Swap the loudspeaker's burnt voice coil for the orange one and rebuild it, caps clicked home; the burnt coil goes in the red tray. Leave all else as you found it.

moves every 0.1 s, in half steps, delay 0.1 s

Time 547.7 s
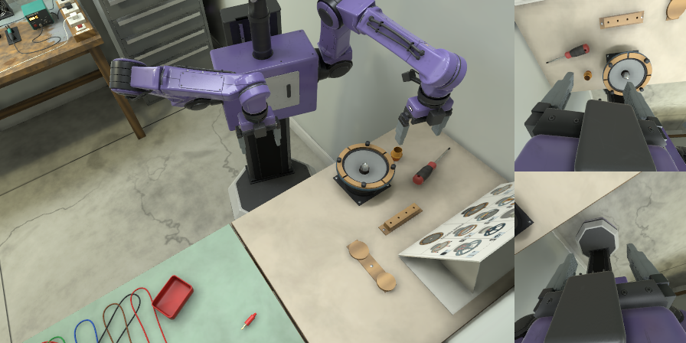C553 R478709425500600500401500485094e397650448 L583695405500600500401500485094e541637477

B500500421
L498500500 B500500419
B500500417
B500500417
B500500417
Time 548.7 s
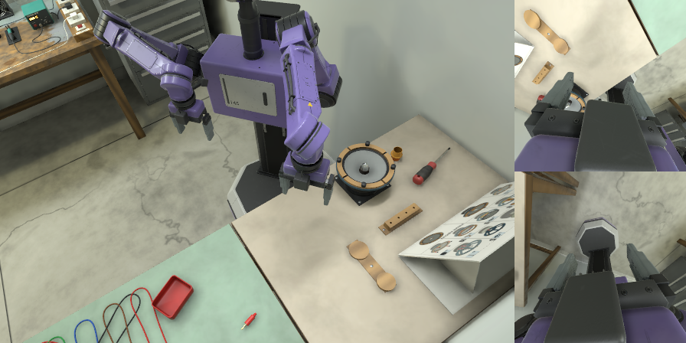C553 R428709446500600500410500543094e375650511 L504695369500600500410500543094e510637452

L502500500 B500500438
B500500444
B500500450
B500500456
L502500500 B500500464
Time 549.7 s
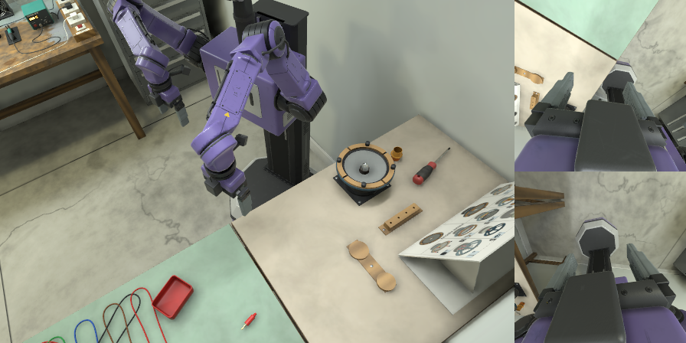C553 R412709464500600500425500566094e378650540 L464695370500600500425500566094e492637448

L500500498 B523500500
B538500500
B549500500
B556500500
B559500500
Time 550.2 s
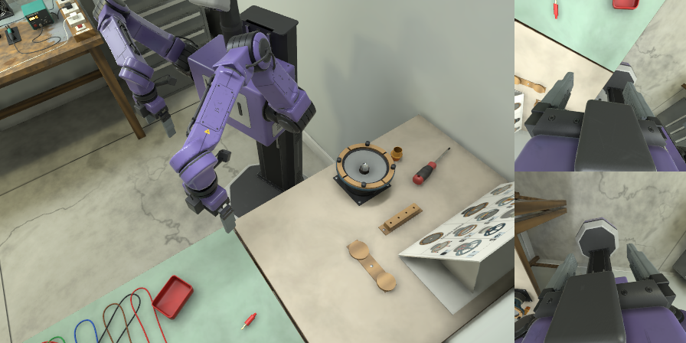C553 R398709448500600500425500566094e364650525 L450695353500600500425500566094e478637433

B558500500
B552500500
B542500499
B530500499
B516500500
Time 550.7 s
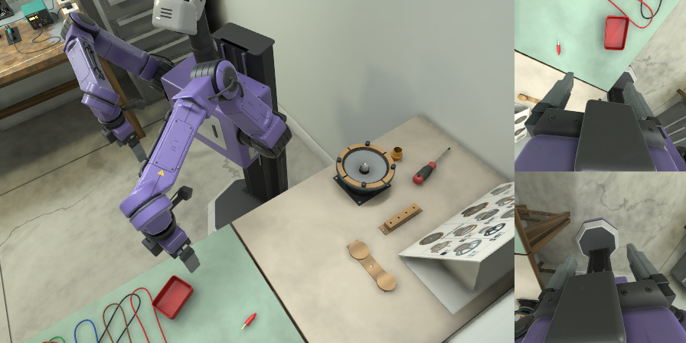C553 R381710428500600500425500566094e348650506 L433695334500600500425500566094e461637413

B504500502
B499500507
B499500514
B500500522
B500500528
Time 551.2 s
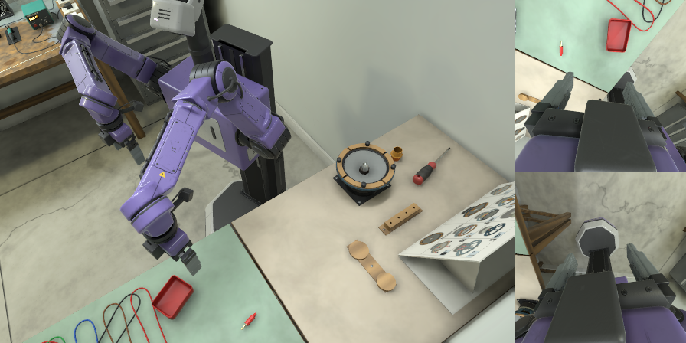C553 R383709426500600500423500563094e346650501 L438695333500600500423500563094e463637413

L502502498 B500500534
R504498500 B500500540
B500500547
R502500498 B500500553
L502500498 B500500558
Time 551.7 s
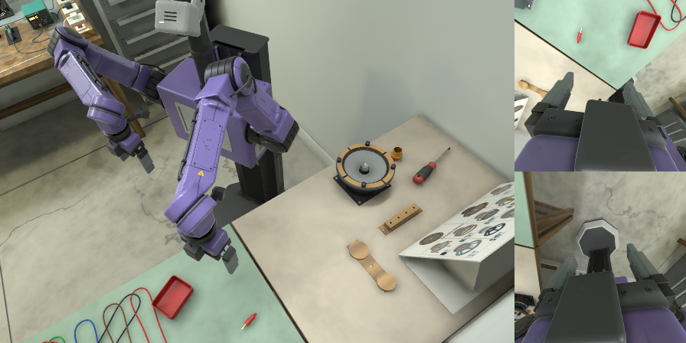C553 R392709415500600500413500550094e344650483 L462695332500600500414500550094e474637415

B500500562
B500500566
B500500571
B500500575
B500500578
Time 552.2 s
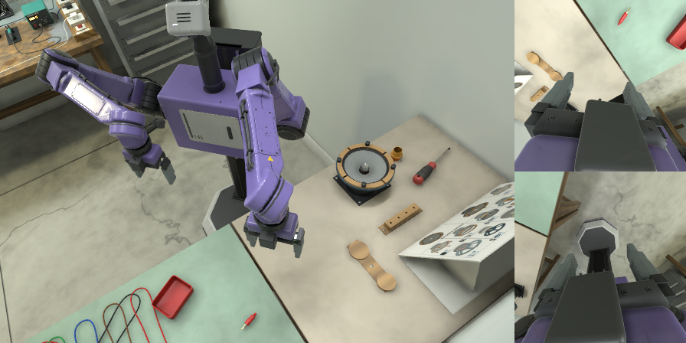C553 R411709401500600500404500526094e347650455 L499695339500600500404500526094e489637422

B500500580
B500500582
B500500583
B500500584
B500500585
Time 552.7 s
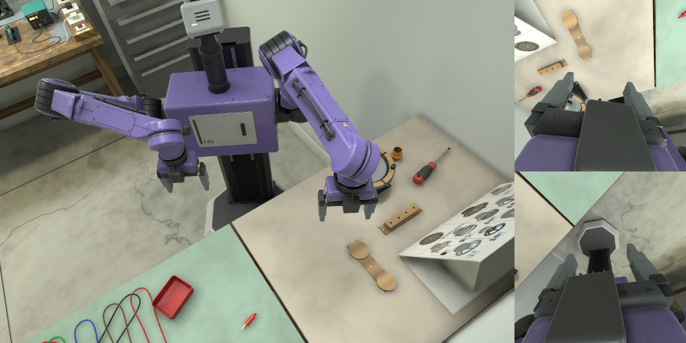C553 R437709391500600500400500496094e359650423 L540695359500600500400500496094e505637436

B500500585
B500500584
B500500583
L500500502 B500500581
B500500578
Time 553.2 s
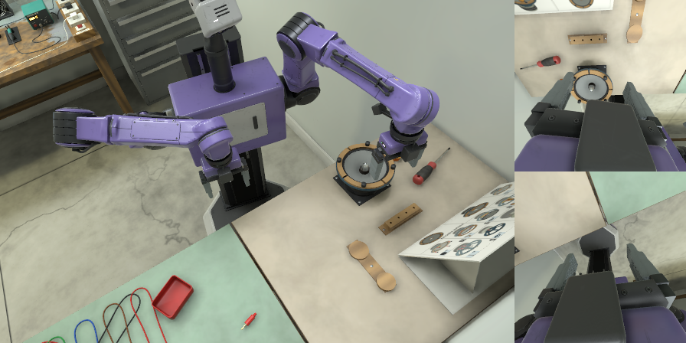C553 R465709390500600500406500465094e381650396 L573695392500600500406500465094e516637454

B500500574
B500500571
B500500567
B500500562
B500500557
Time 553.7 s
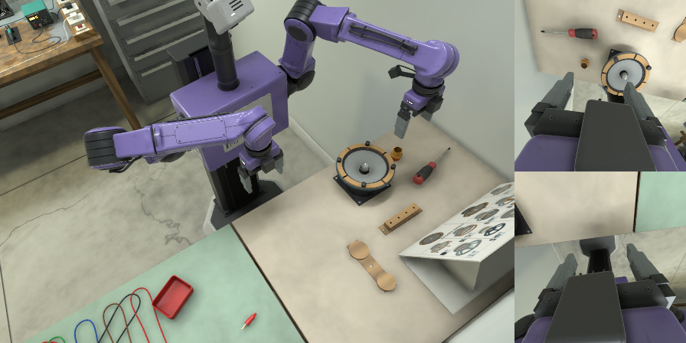C553 R488709396500600500419500442094e406650380 L591695426500600500419500442094e520637470

L498498498 B500500552
B500500546
B500500540
B500500534
B500500528
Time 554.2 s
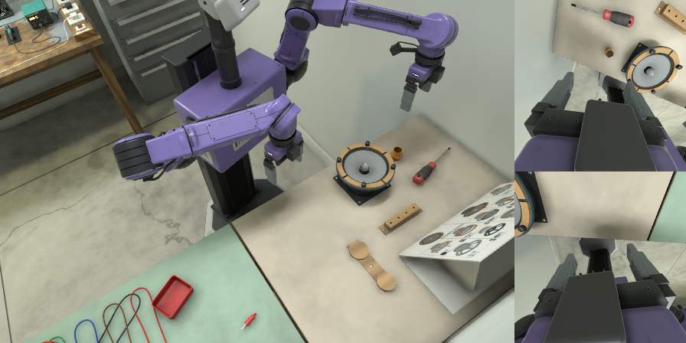C553 R501709402500600500430500429094e423650373 L598695449500600500430500429094e521637482

L500500498 B500500521
B500500514
R498500498 B500500507
L498500498
hold
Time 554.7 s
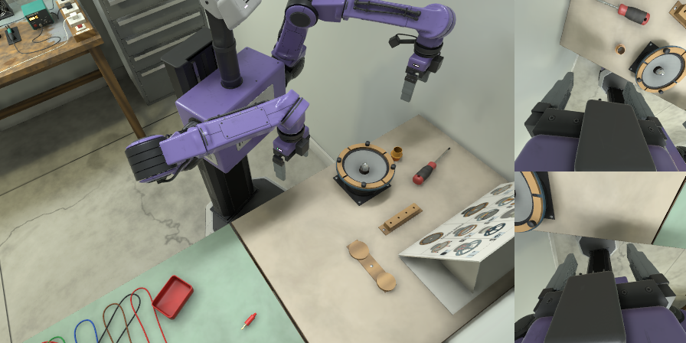C553 R505709404500600500433500425094e428650371 L600695456500600500433500426094e521637485

hold
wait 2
L498502500
L494512497502496504500e508500505
L484530497505492510500e517498512
L472550494511486517500e530498523
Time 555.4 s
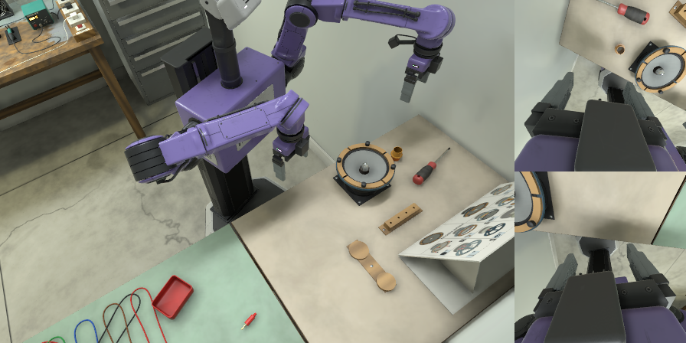C553 R505709404500600500433500426094e428650371 L599696455499600501434500425094e522637485

L459566488514482521500e541498532
L445574483518478522500e551498541
L434572476520478520500e558500547
L426562472521478514500e563504556
L423546465518480506500e565510562
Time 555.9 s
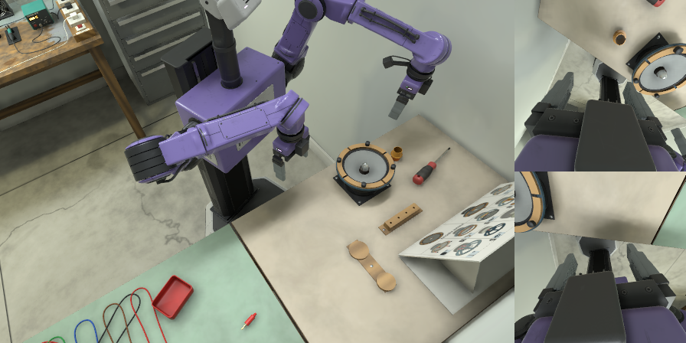C553 R505709404500600500433500426094e428650371 L588711452483598512446501416094e533636494

L423526459512480497500e564514568
L430506456505480488500e562518570
L438486454498480482500e558520569
L450470456488480479500e553524565
L459458458482480478500e545524560
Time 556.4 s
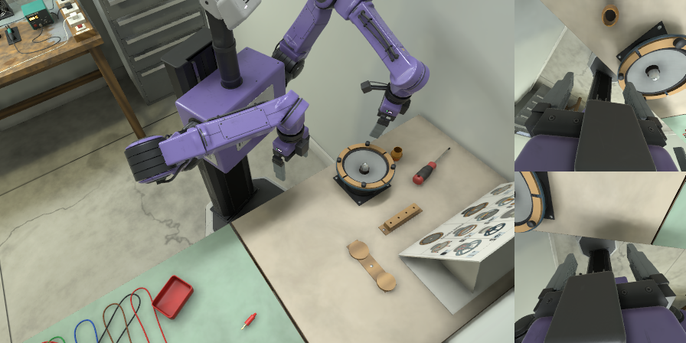C553 R505709404500600500433500426094e428650371 L572714442487598516460509409094e546640509

L471454465480480480500e536524553
L480458474481482482500e528520543
L487468483485486487500e520516530
L493480489491492493500e513508517
hold
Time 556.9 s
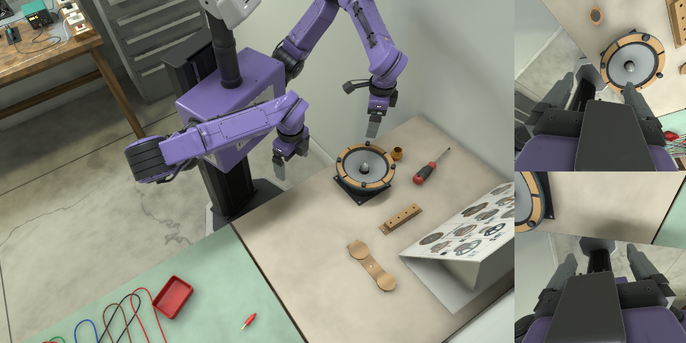C553 R505709404500600500433500426094e428650371 L566706436500600501473501404094e552644518

hold
hold
R528500496500494500460 L498510500500500500460
R559500491500486500460 L498520500500500500460
R596500486500478500460 L500532500500500500460
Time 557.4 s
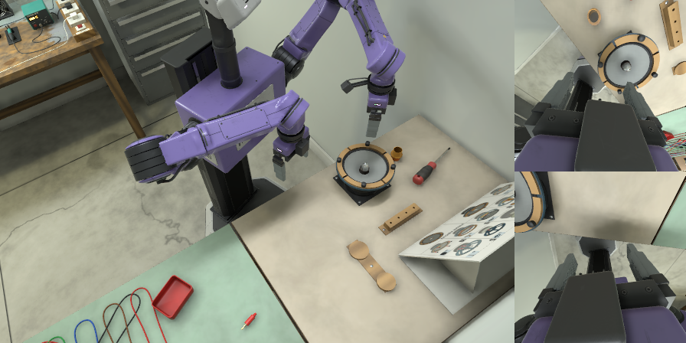C553 R507709404500600500435500424079e432649372 L566706435500600500474500403073e553644518

R618500484500474500466e604516509 L504540500500500500472
R630502483500470500500e613526512 L502546500
R632504481500470498500e617534518 L500552500
R630512481500468498500e614540524 L500552500
R626526481498468498500e610548528 L500548502
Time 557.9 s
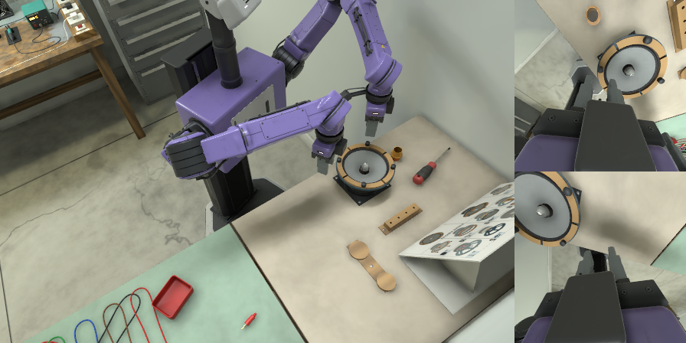C553 R534709400499600500452500412030e457655375 L566716435500600500474500403030e555647517

R614550484498470498500e600558523 L500540502
R593568488500472498500 L500534500
R561570493500478498500 L498526500
R531560495500484498500 L498518498
R510536497 L498510500
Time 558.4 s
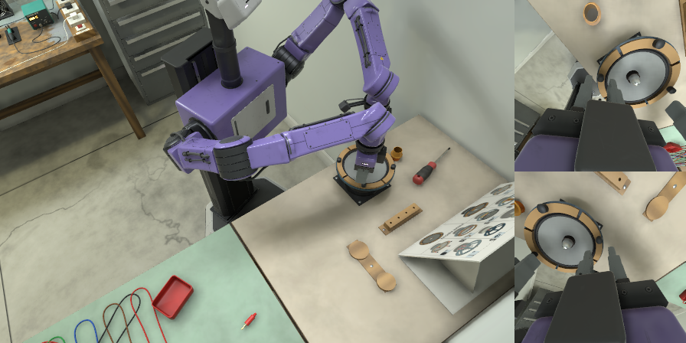C553 R555721397499600500472500404030e474666379 L566724435500600500474500403030e557648516

R502518500
hold
hold
hold
hold
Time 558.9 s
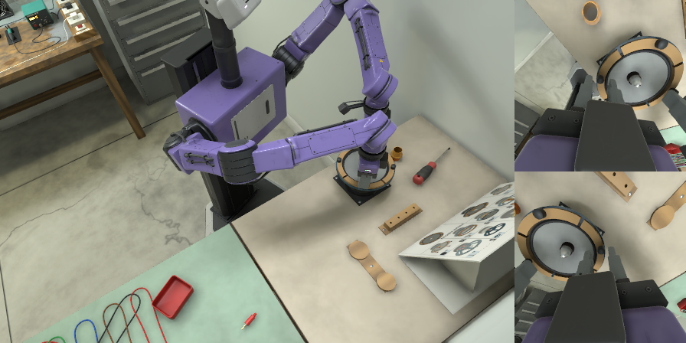C553 R555725397500600500474500403030e474667379 L566725435500600500474500403030e557648516

hold
R502510498 L500510500
R502520496500498498500 L500520500
R502526496 L500526500500500502500
R500522496 L500522500e512512501
L500514500
R500504500
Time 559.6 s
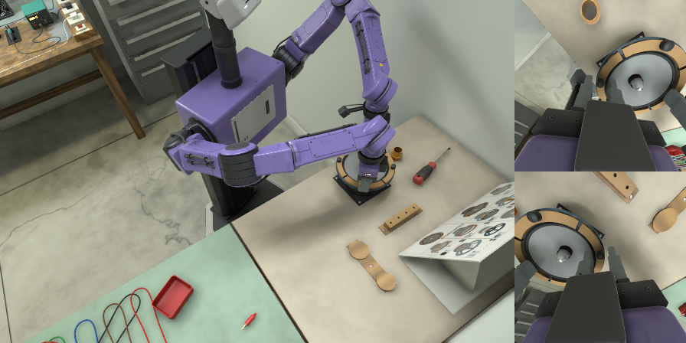C553 R556729397501600500475500403030e474669378 L566729435499600500474500403030e559650515

hold
R500500500500502500470 L500500500498500500470
hold
hold
hold
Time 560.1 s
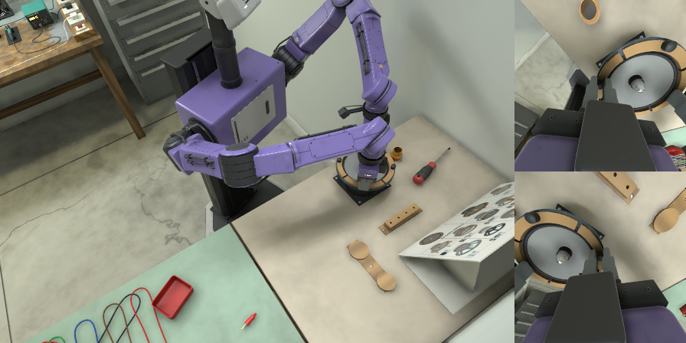C553 R556729397501600500474500403013e474669378 L566730435499600499474499403013e559650516

R500500500498500498500 L500500500502500502500
R500500500495500486500e479496482 L500500500505500514500
R502500498492500471500 L500500500508500529500
R502500498489500463500 L498500500509500537500
R500500498489500463500 L500500500509500537500
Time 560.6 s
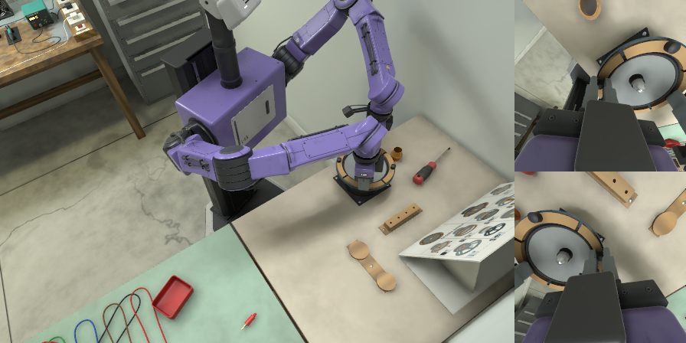C553 R556729397515599496474500403013e469667374 L566729435486599503474499403013e562653514

R500500500492500475500 L500502500508500525500
R500500500499498490500 L500500500
R500496500503500510500 L500496500499500492500
R500494500506500521500 L500494500496500480500
R500492500504500518500 L502492500496500482500
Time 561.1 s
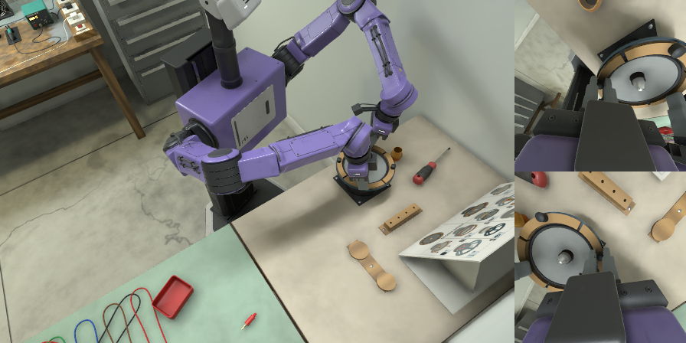C553 R556729397519598495474500403013e466666373 L566729435480598505474500403013e562653513

L502494500497500490500
L500498500
hold
hold
R488488497500506500500e490496495 L514486497498510498500
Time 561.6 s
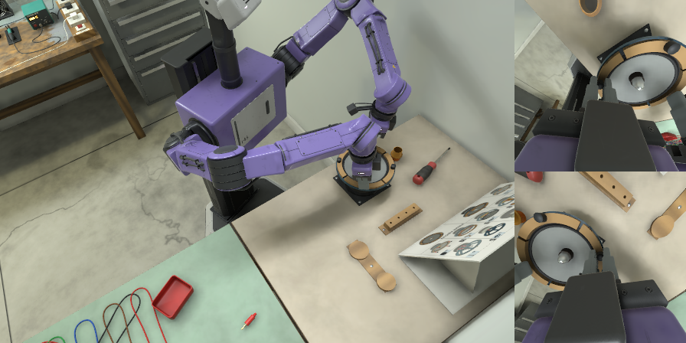C553 R556728396516599496474500403013e468666374 L566728435485599504474500403013e561652514

R473476492502514502500e479488492 L531474493498522498500
R449476482504524504500e459478484 L553476489496534496500
R430486476505532506500e446474479 L568488484497540494500
R418500471505536508500e436476474 L578500483495542494500
R414508469505536508500e434482476 L580506481495542494500
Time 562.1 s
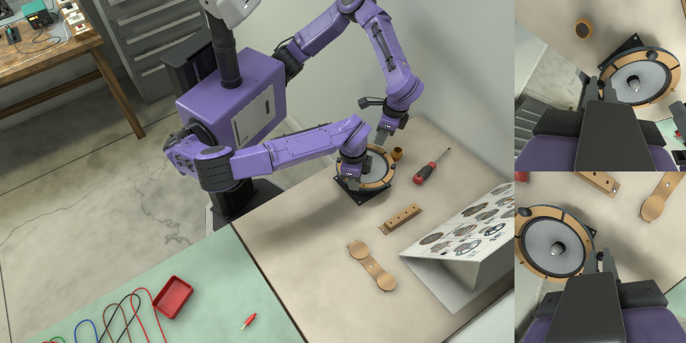C553 R545724393512599496457502410013e458662370 L578725433489599504452498412013e564656511

R416520469505536508500e436488476 L580516483495542494500
R418532471505538508500e440494477 L576526482495542492500
R426546474505538508500e450500480 L568540484495544492500
R436558478505538508500e462506481 L557554487493544491500
R449570484505536508500e479512484 L541568491493544493500
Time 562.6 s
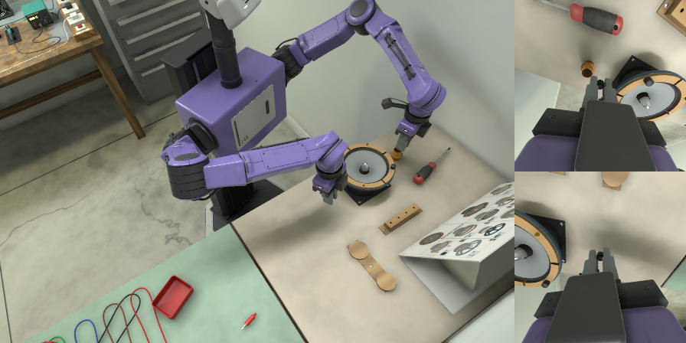C553 R528732386505600498433502426013e446661365 L594731429495600503425498434013e570664506

R463578489505534508500e493516485 L525576494493542493500
R475584492503530506500e505520488 L510582497495538494500
R484582495504522504500e513524489 L504582496497532494500
R492568497502512502500e515522491 L500572498496520496500
R496550500e513518493 L500558500
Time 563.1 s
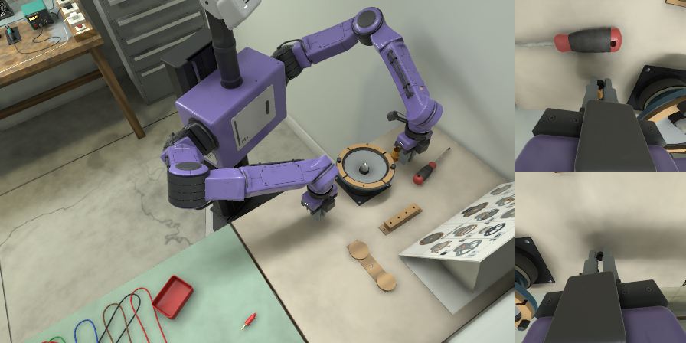C553 R522750384500600500419500442013e446665362 L597749428500600500410500457013e575673506

R500526500 L498536502
R500510502 L498516502
L498502500500500500500
hold
hold
